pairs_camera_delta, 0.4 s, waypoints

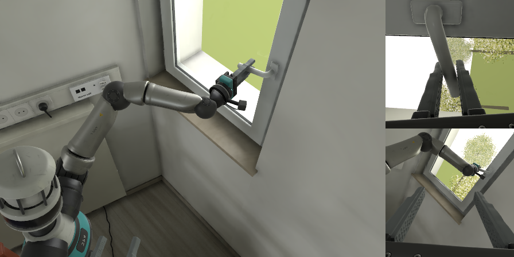R -163 249 694, 19 -74 64, 90 -12 -42, 80. L 192 -207 1049, 67 -63 39, 12 61 78, 20. Camera 2235, 0 -59 -80

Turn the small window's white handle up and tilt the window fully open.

R: position x=-1 y=+1 z=+0 | L: position x=+5 y=-30 z=-48 rotation rx=+25.5 ry=-17.5 rz=+12.8 grip=-20
